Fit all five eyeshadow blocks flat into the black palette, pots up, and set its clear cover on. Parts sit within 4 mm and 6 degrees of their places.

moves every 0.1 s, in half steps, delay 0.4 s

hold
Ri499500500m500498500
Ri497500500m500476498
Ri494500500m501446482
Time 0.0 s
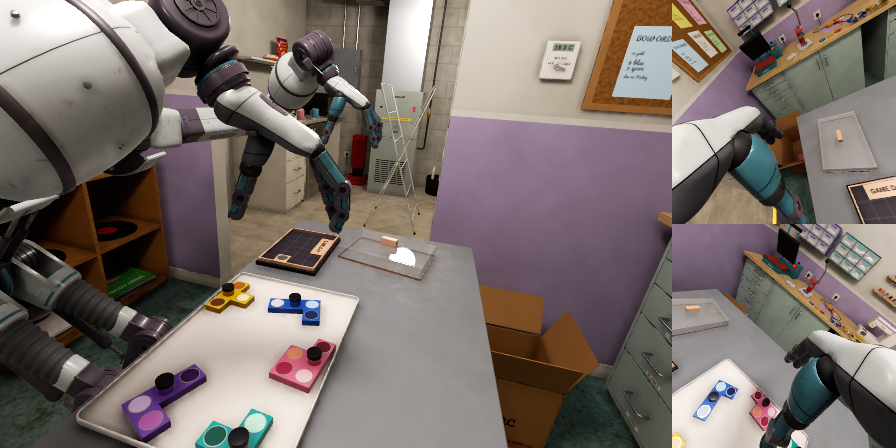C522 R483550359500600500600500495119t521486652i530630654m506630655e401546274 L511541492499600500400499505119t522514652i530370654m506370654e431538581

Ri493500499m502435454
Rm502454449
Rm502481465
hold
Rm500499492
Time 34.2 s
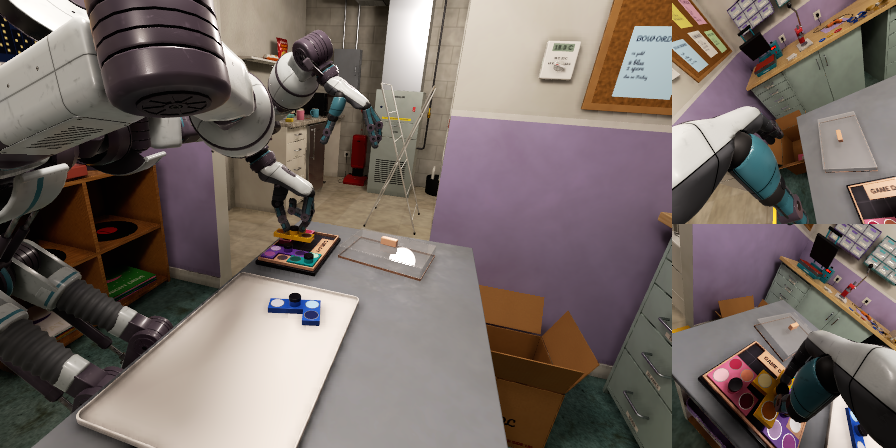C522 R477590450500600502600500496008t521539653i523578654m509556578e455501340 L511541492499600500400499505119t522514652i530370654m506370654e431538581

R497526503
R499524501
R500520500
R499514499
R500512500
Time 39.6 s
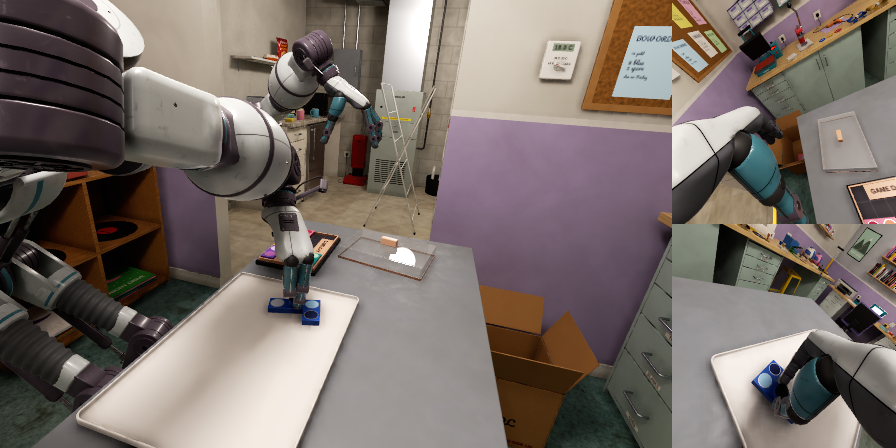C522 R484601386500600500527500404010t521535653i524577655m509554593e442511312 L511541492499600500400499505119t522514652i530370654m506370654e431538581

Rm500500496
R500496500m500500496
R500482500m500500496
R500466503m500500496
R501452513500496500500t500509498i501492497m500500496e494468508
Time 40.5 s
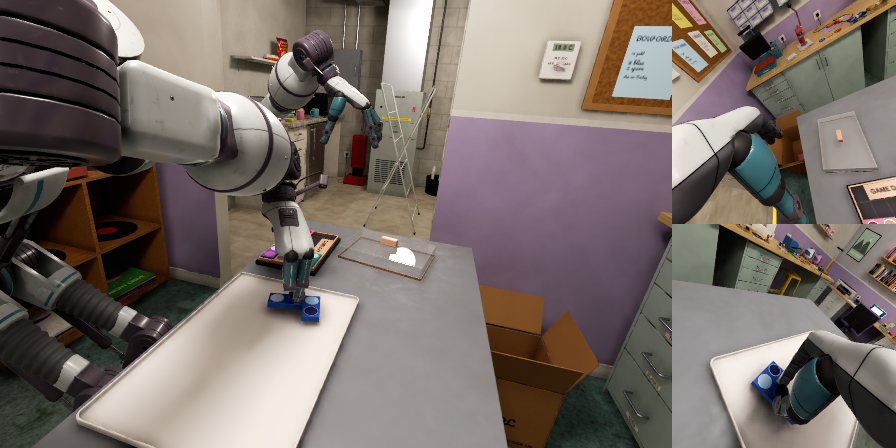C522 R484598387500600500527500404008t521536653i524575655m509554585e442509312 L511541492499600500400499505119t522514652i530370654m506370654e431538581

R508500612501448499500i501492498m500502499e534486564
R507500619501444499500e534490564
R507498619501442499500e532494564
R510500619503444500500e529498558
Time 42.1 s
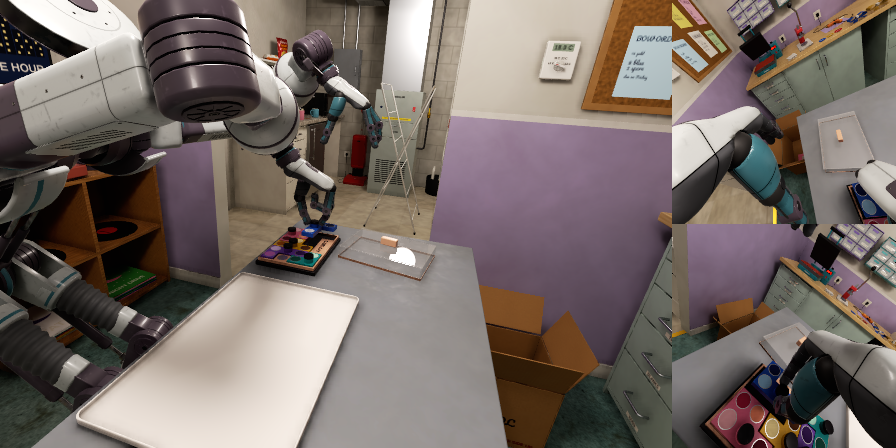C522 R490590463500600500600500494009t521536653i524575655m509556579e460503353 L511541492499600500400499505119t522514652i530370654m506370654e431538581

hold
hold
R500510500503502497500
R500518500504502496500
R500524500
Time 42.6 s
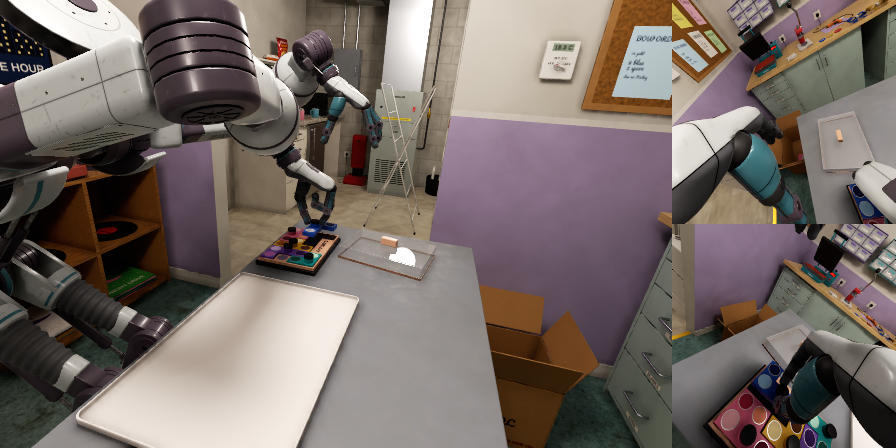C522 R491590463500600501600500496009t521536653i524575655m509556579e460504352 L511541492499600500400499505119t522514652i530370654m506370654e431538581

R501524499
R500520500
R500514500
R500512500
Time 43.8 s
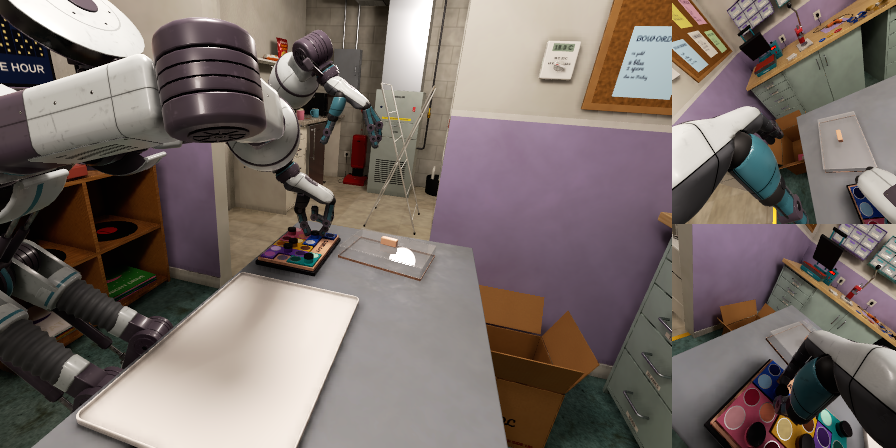C522 R491599463502600503600498495009t521536653i524575655m509556579e462509353 L511541492499600500400499505119t522514652i530370654m506370654e431538581

Rt500499500i500501500 Lt500491501i500509501m500510500
Lt500490500i500510500m500511500
Rt500499500i500501500 Lt500490500i500509500m500510500
Rt500499500i500501500 Lt499490500i500510500m500510500
R500496500t500495500i499505500m500500501 Lt500489500i500510500m500510500
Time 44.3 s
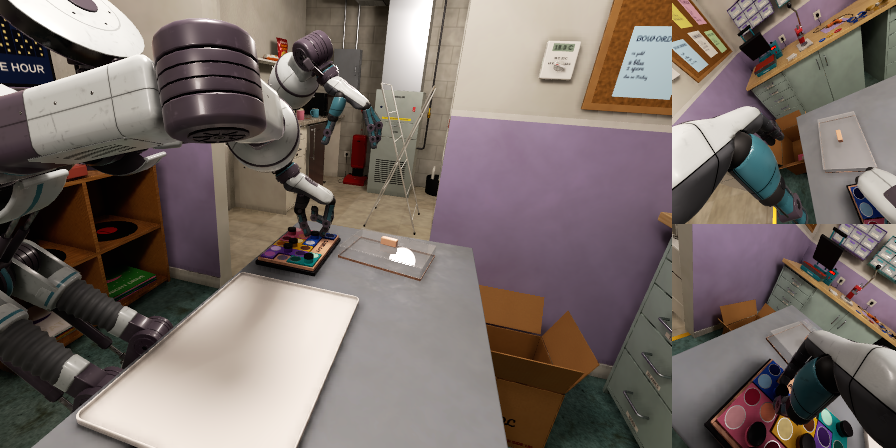C522 R491599463502600503600498495010t521535653i524576655m509556579e462510353 L511541492499600500400499505112t522509653i530377655m506375654e431538581

R500490500t500491500i498511500m500501504 Lt500489500i500510500m500511500
R500478500t501493500m500499508 Lt500489500i500510500m500511500
R500464497t500497501m500499505e490474493 L500500500500498500500t500489500i500510500m500511500
R499440487t500501501m500497506e482460481 L504508493500494500500t500490500i500511500m500511500
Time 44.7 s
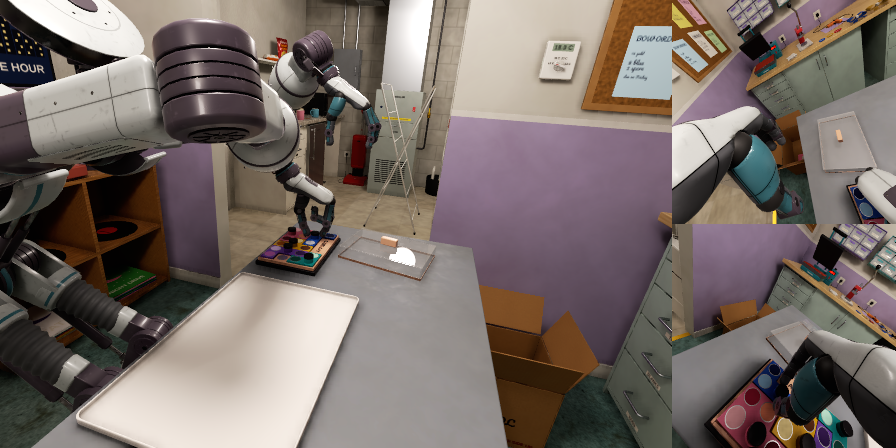C522 R491599463502600503600498495012t521534653i524578655m509556579e462510353 L511541492499600500400499505086t521496653i530389655m506389654e432538581

R495422472500498500500m500499506e472454460 L512520483500486500500t500491500i500511500m500511500
R492418443500494500500t500501500m500500506e460458430 L525542465500474500500t500491500i500511500m500511500
R490424418499492501500e448462403 L538562447500460500500t500491500i500506500m500505500
R490444395499490501500e439480386 L549580433500450500500t500501500i500502500m500501500
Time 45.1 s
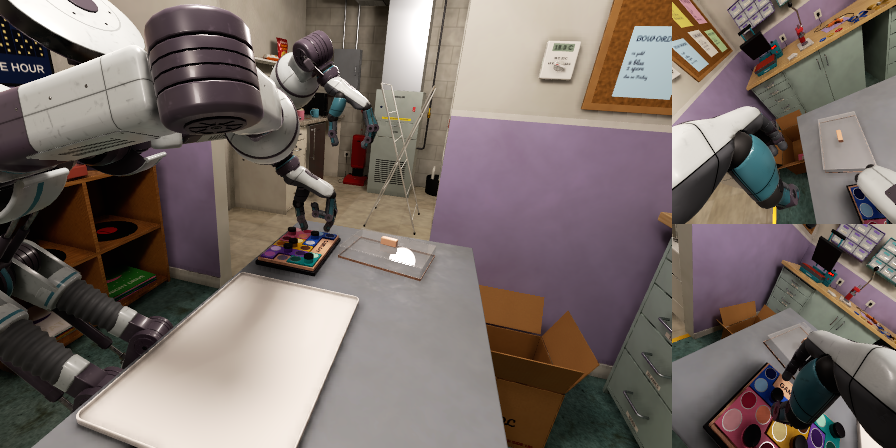C522 R491593463502600503600498495025t521526653i522588655m509555586e461507352 L511542492499600500400499503059t521482653i530403655m506403655e432538581

R488466384499488501500e433498376 L553590426501442501500t500496499i500506499m500503499e578508416
R485488378500488503500 L556596423503440500500t500499500i500502500m500502500e573474412
R483496380500488503500e430554370 L556594423501440499500t500496500i500501500m500502500e569444408
R483498380497490503500e424566376 L555592424501440499500t500495499i500503499m500501500e562434395
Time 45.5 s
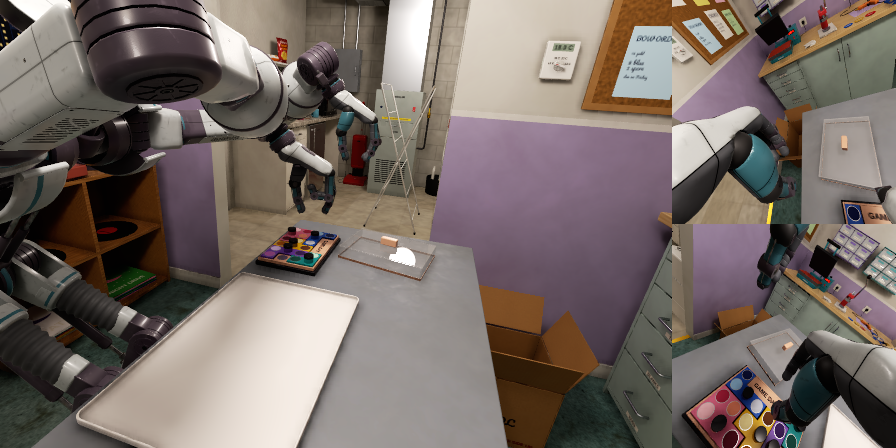C522 R489576449502600503600498500023t521528654i522589655m509554592e453498338 L517552483499600499402499480037t521471653i530414655m506414655e439540574

R486500380497490503500e411550386 L553590426501440499500t501486497i500509498m500505499e563436381
R486500380499488501500e397538394 L550584434501444499500t500501500i500499500m499500500e556444382
R485500384499488501500e393538404 L543570444501452499500t500504501m500499500e541452390
R486500394497490500500e399538419 L529548461501468499500e525462417
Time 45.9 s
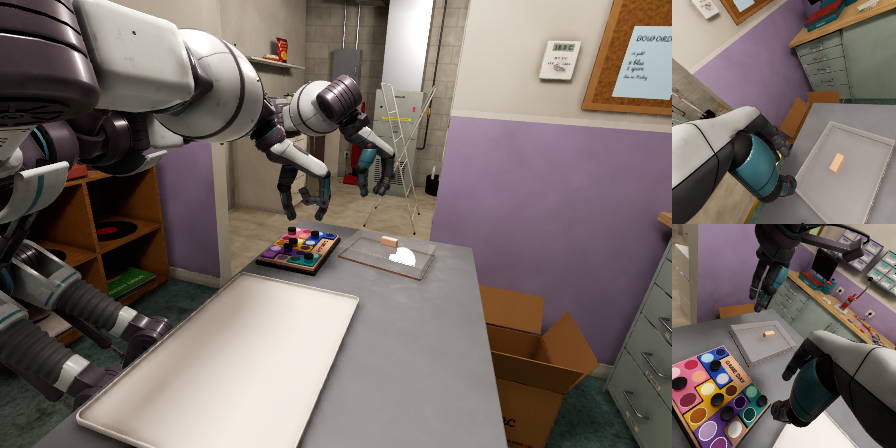C522 R485573424501600502600499509023t521528654i522589655m509554592e437502310 L529572467499600499420499440032t521469653i530417655m506416654e454536556

R487500409499492501500e410534436 L516528476501480499500e512470446
R492500438499494501500e437522461 L509512492e502484476
R495500463 L504504499499498499500e502494493
R499500484
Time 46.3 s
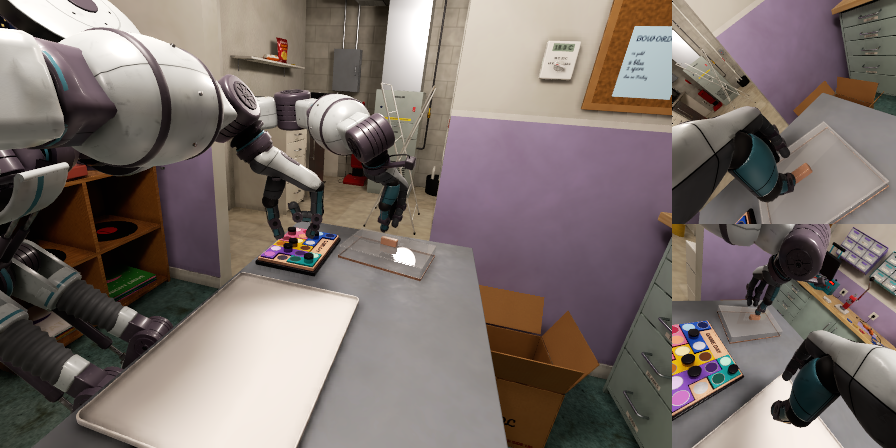C522 R482573395500600501598499518023t521528654i522589655m509554592e411514283 L540590453499600500450500414030t522467653i530417654m506417654e467523527

hold
R501498499500500500500
R500500500
L497500500t500499500i500501500m500501500
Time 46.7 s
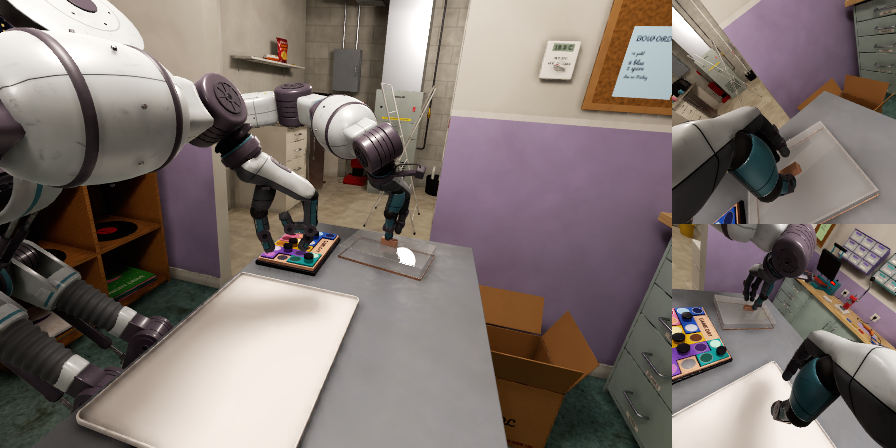C522 R480573385500600500598500521023t521528654i522589655m509554592e401518277 L541592452500600500454500411031t522468653i530417654m506416654e468521524

L496506504t500495500i500504500m500504500
L496516507
L497522506i500504500m500504500
L500524503t500497500i500504500m500504500
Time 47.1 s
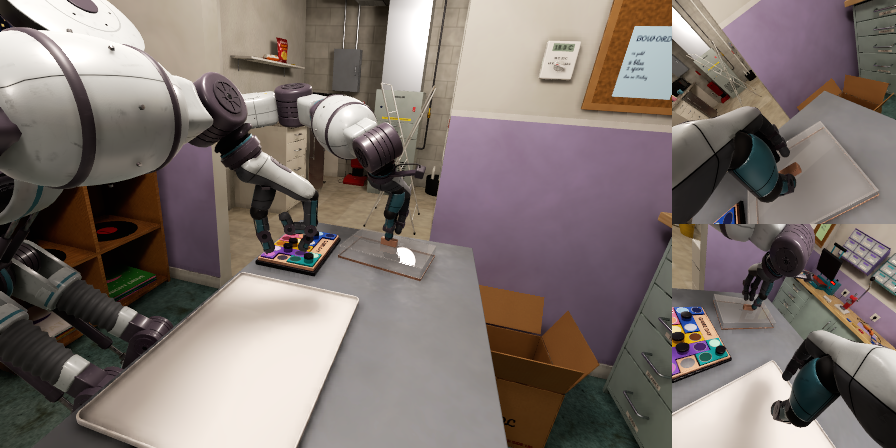C522 R480573385500600500598500521023t521528654i522589655m509554592e401518276 L541591452500600500453500412031t522468653i530417654m506417654e468520524

L500520500i500504500m500504500
L500514500t500497500i500505500m500504500
Lt499502500i500505500m500504500
Li500505500m500504500
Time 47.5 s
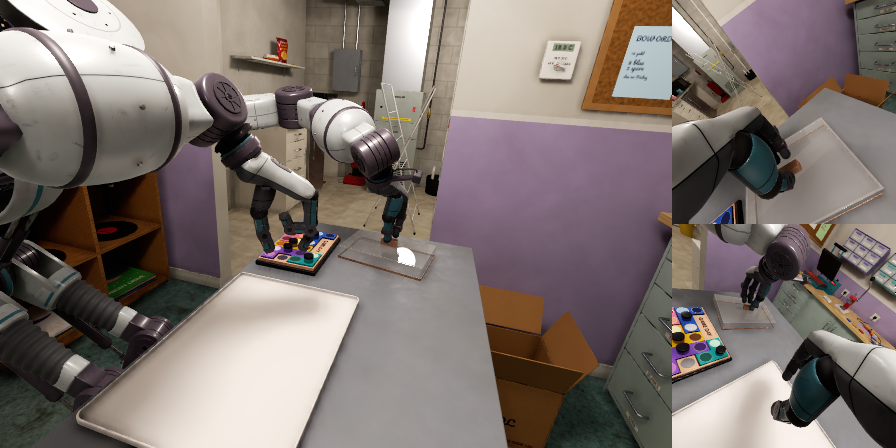C522 R480573385500600500598500521023t521528654i522589655m509554592e401518277 L540595453500600500453500412021t522463653i530422654m506421654e468522526

Li500503500m500504500
Li500499500m500504500
Lm500505500
Lt500496499i500503499m500500499
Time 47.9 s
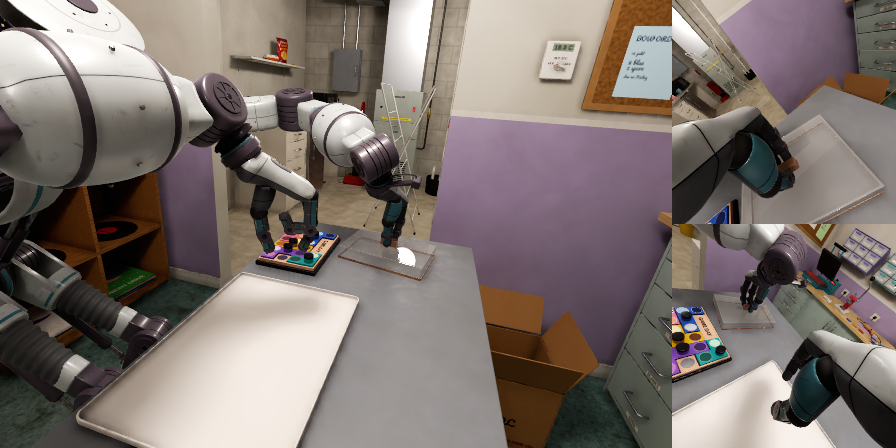C522 R480573385500600500598500521023t521528654i522589655m509554592e401518277 L540597453500600500453500412015t522463653i530427655m506426654e468524526

Lt501486497i500510497m500502498
L500498500t502478494i500515495m500505497
L500484500t502478493i500514495m500507497
L500464500t502478493i499515494m500508497
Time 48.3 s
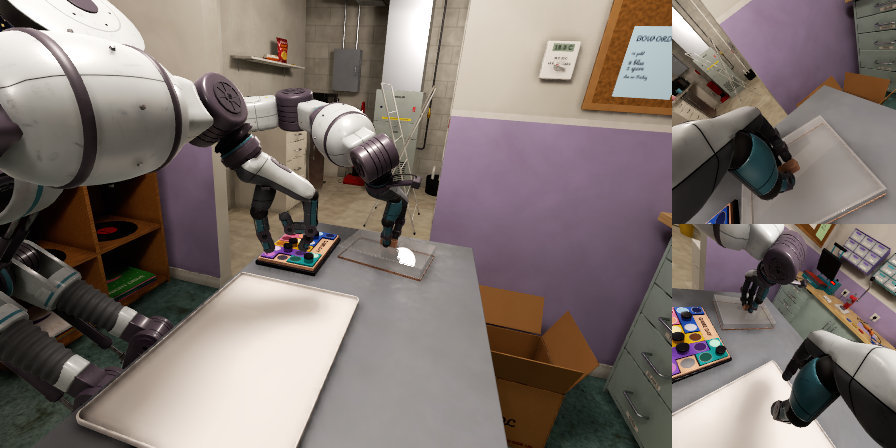C522 R480573385500600500598500521023t521528654i522589655m509554592e401518277 L540597453500600500453500412015t521465653i530427655m506430655e468524526

L500444500e493456498
L497434500500502500500e489432491
L484442498500510500500e484442507
L467466498500520500500e481468529
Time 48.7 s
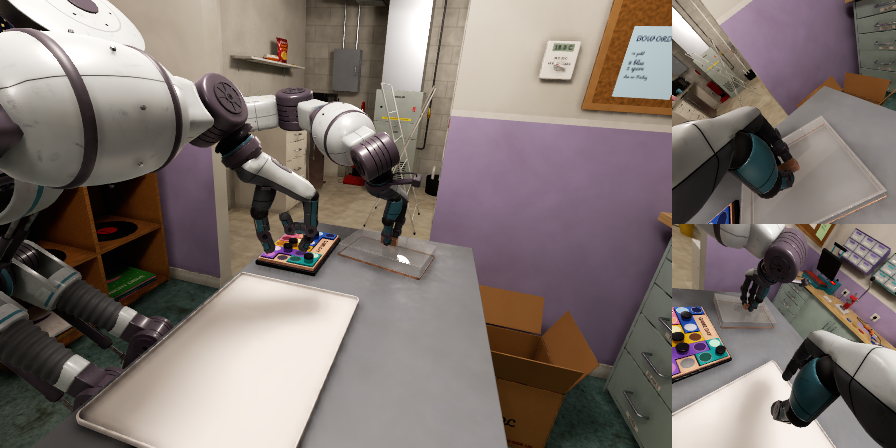C522 R481573385500600500598500521023t521528654i522589655m509554592e401518277 L540595453500600500453500412011t521461653i530431654m506429654e468523526

L441484502500540500500e471476559
L411496503500562500500e459486587
L385498503499578501500e447502610
L370498501499588501500e437518622
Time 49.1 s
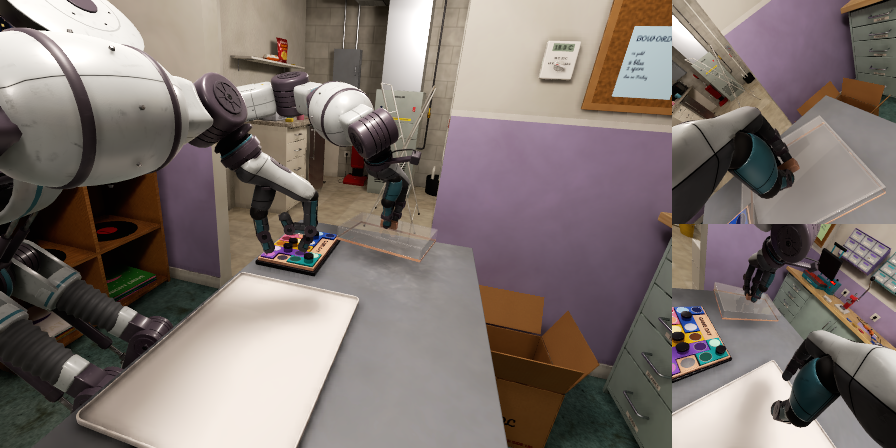C522 R480573385500600500598500521023t521528654i522589655m509554592e401518277 L538584453500600500449500414010t521461653i529431654m505430654e466513526

L364498501499592501500e427516621
L367500501499592501500e422516612
L378504501499584501500e425524601
L397510500499572501500e434524584
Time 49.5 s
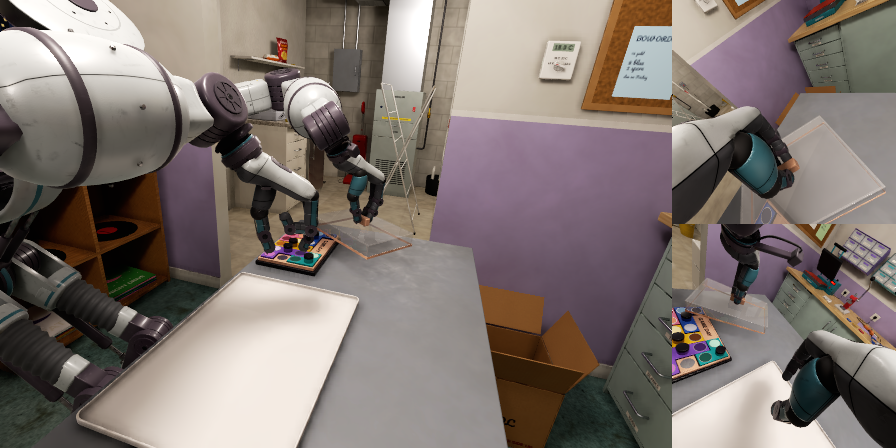C522 R481573385500600500598500521023t521528654i522589655m509554592e401518277 L518583453500600500415500447010t521461653i529431654m505430654e457510543

L426512499497550503500
L455510499499532504500
L480506500500516503500
hold
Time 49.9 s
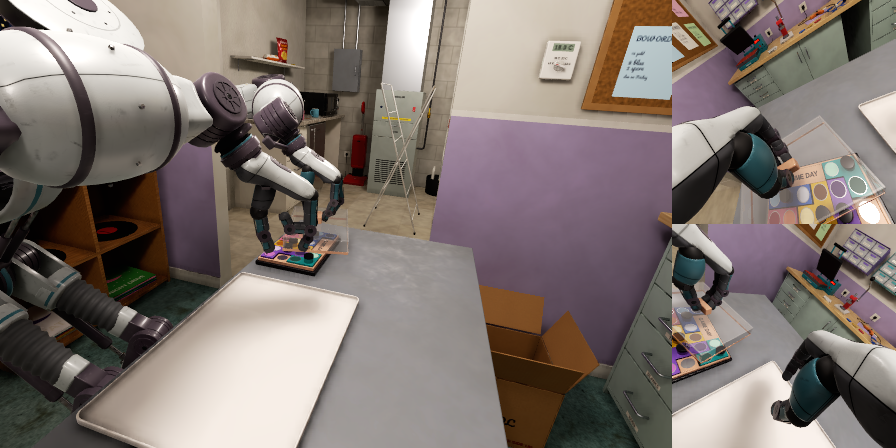C522 R480573385500600500598500521023t521528654i522589655m509554592e401518276 L488583453501600501401501515010t521461653i529431654m505430654e439515570

hold
hold
L500500500499500501500
hold
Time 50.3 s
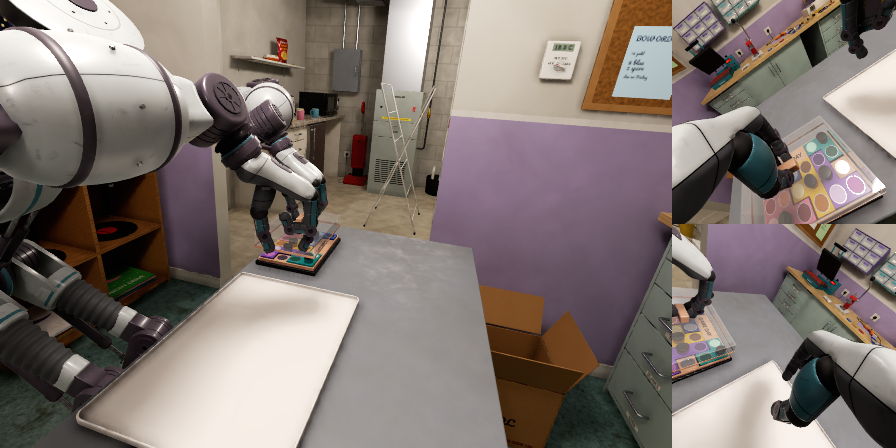C522 R481573385500600500598500521023t521528654i522589655m509554592e401518277 L482585453501600501404500529010t521461653i529431654m505430654e435517574

hold
hold
L501506499499500499500
L504516499
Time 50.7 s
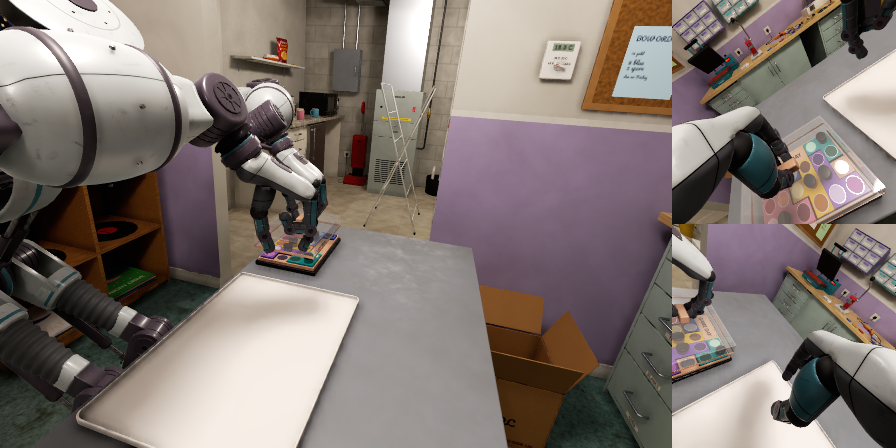C522 R481573385500600500598500521023t521528654i522589655m509554592e401518277 L482585453500600500404500529010t521461653i529431654m505430654e435517575

L503524500
L500526500
L500522500
L500516500
L500512500
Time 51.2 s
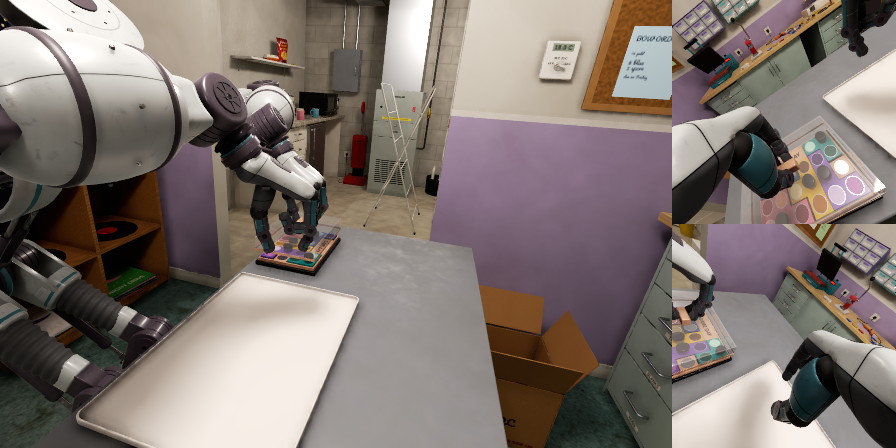C522 R480573385500600500598500521023t521528654i522589655m509554592e401518277 L483588453500600499404500529010t521461653i529431654m505430654e435519575

L499512501
L500506500
L500504500
hold
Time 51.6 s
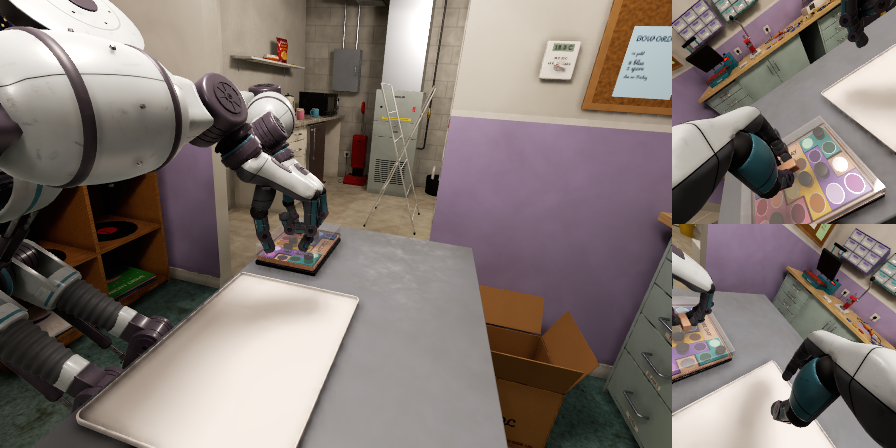C522 R481573385500600500598500521023t521528654i522589655m509554592e401518277 L483592453500600499404500529010t521461653i529431654m505430654e436521575

hold
L500512500e501500499
L500520500e501502501
L500522500
L500520500500500500500
L500520500
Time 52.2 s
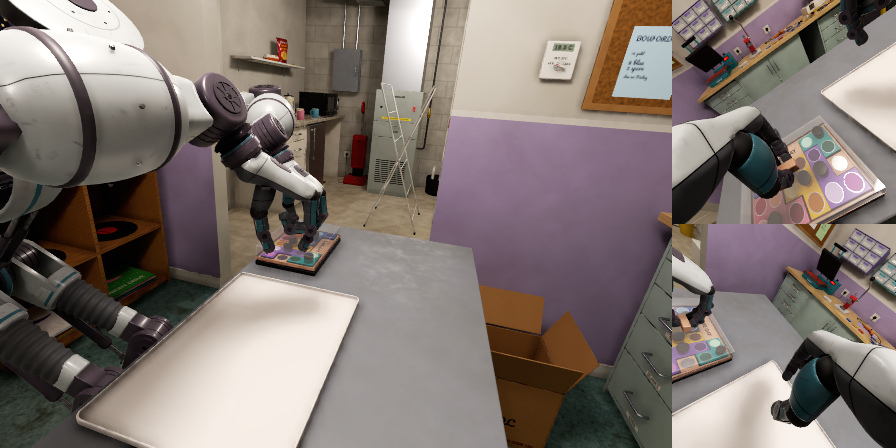C522 R480573385500600500598500521023t521528654i522589655m509554592e401518277 L483593453500600499404501529010t521461653i529431654m505430654e436522575

hold
L500514500
L500508503
L499504501
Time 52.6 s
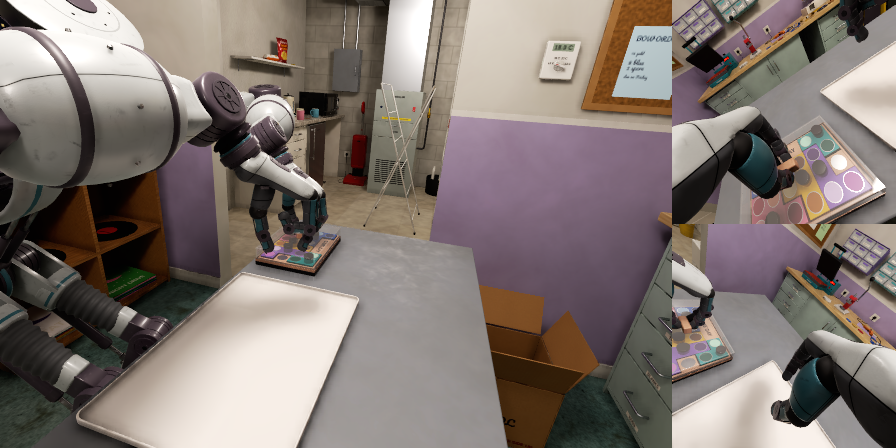C522 R480573385500600500598500521023t521528654i522589655m509554592e401518277 L483594453501600499404501529010t521461653i529431654m505430654e437522574

L500500500
hold
hold
L500498500
L500496500
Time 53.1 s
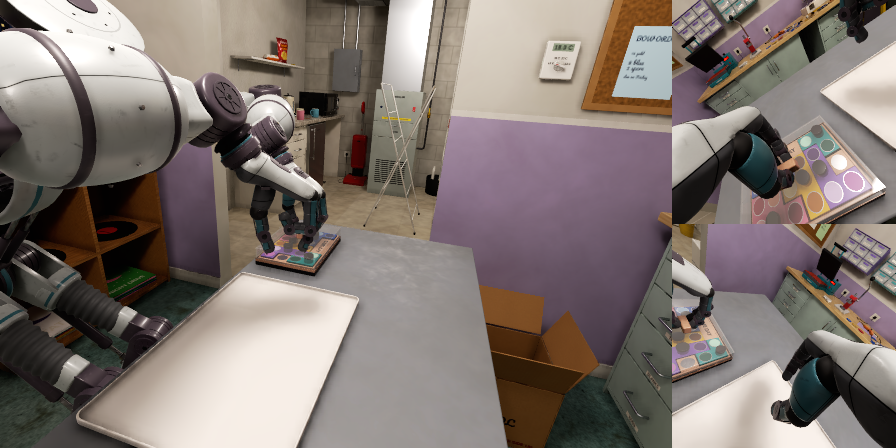C522 R480573385500600500598500521023t521528654i522589655m509554592e401518276 L483594453501600499404501529010t521461653i529431654m505430654e436522575

L500494500
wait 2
L500498500t501489497i500508497m501504498
Lt500499500i500501500m500501500
Lt500501500i500499500m500499500
hold
Lt500500499i500499500m500499500
Lt500500499i500499500m500499500
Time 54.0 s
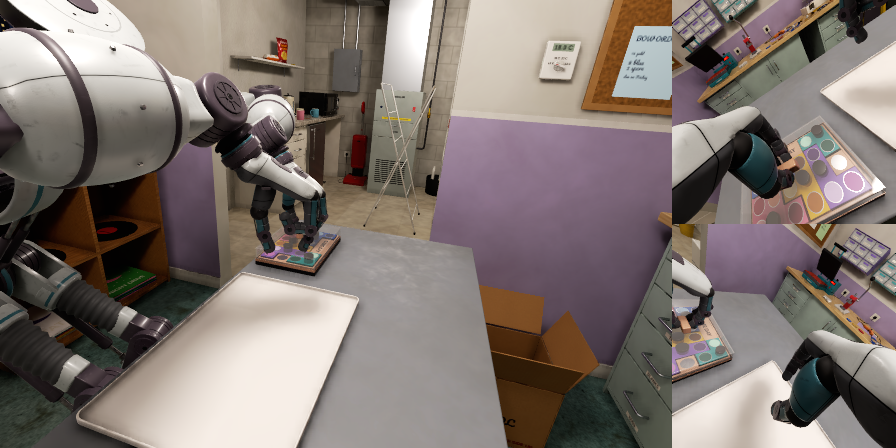C522 R481573385500600500598500521023t521528654i522589655m509554592e401518277 L483594453501600499404501529011t521462653i529430654m506430654e436522575

L500496500t500504500i500495500m500495500
L500492500t500508501i500489500m500489500
L500480500t501510501i500486500m500486500
L499464501t501510500i500487500m500487500e493480501
L493440510t500510500i500488500m500488500e479464512
L484422521t500509500i500490500m500490500e466462519
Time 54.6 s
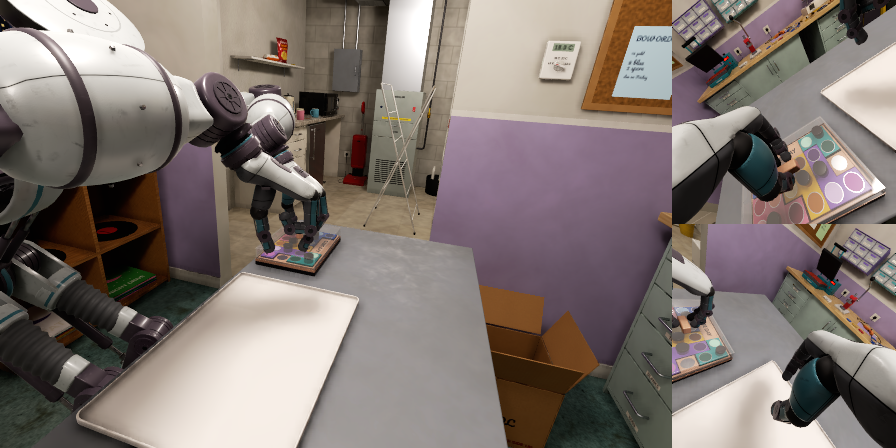C522 R480573385500600500598500521023t521528654i522589655m509554592e401518277 L483593453501600499404501529020t521466653i529426654m505425654e436522575

L471412539t500505500e446472539
L458410555t500501500e433494551
L452424563t500499500e428512555
L454442562e431516550
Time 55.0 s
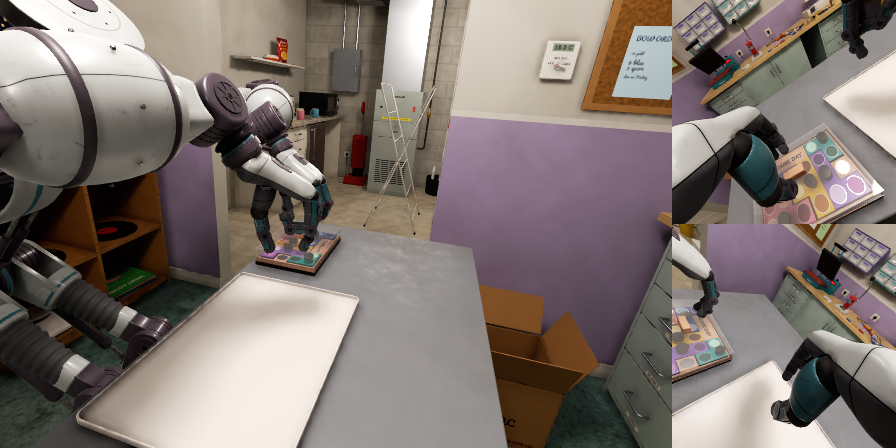C522 R481573385500600500598500521023t521528654i522589655m509554592e401518277 L482583454501600499404501529050t521478653i529408655m505408655e434518576

L467468546e449516536
L480488528e471516519
L491500511
hold
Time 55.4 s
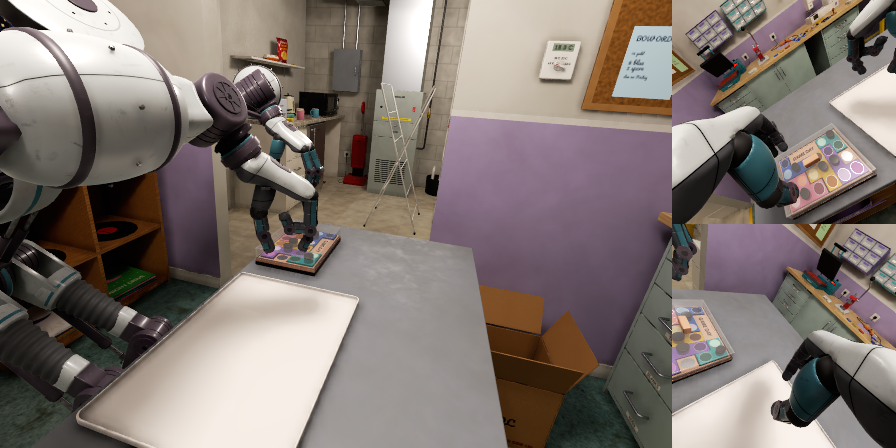C522 R480573385500600500598500521023t521528654i522589655m509554592e401518276 L473566466501600499404501529057t521481653i529404654m505404655e421516586

hold
hold
hold
hold
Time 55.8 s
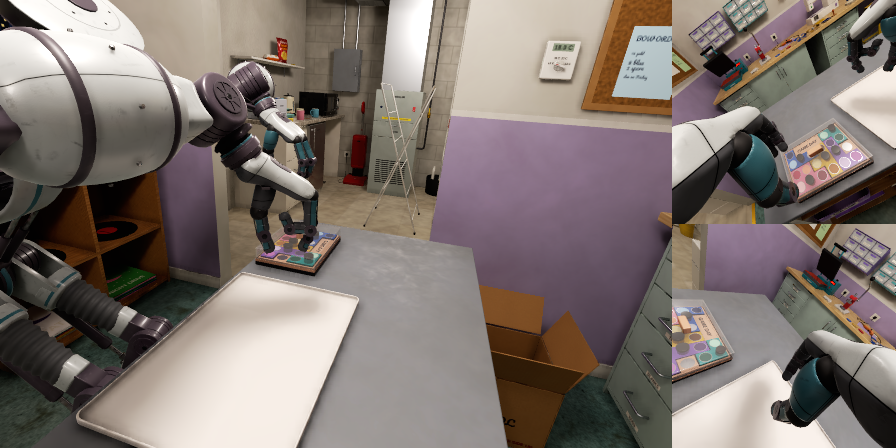C522 R481573385500600500598500521023t521528654i522589655m509554592e401518276 L469563471501600499404501529056t521481653i529404654m505404655e413519591

hold
hold
hold
hold
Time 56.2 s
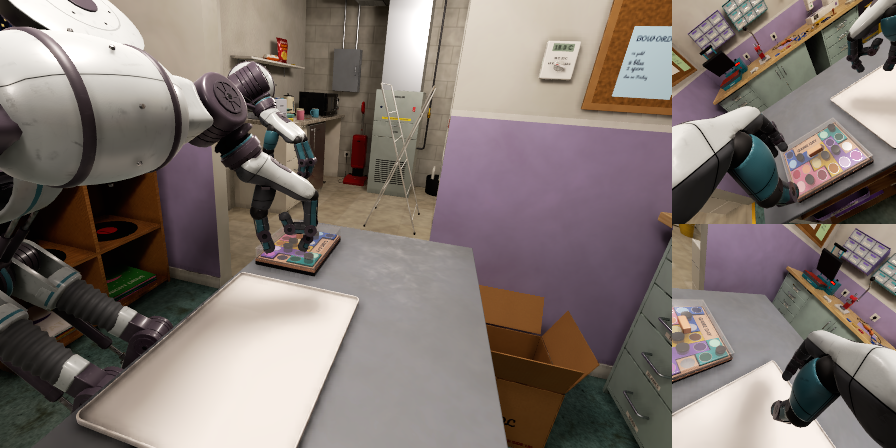C522 R480573385500600500598500521023t521528654i522589655m509554592e401518277 L469563471500600499404501529056t521481653i529404654m505404655e413519591

hold
hold
hold
hold
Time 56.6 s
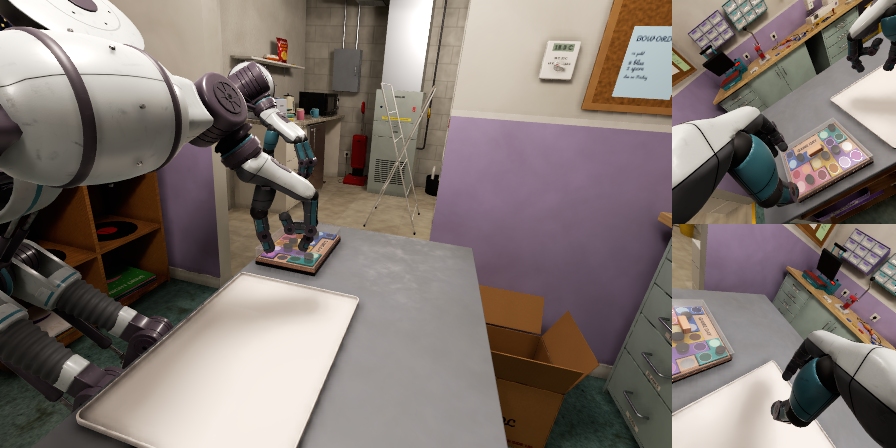C522 R480573385500600500598500521023t521528654i522589655m509554592e401518277 L469563471500600499404501529056t521481653i529404654m505404655e413519591

done
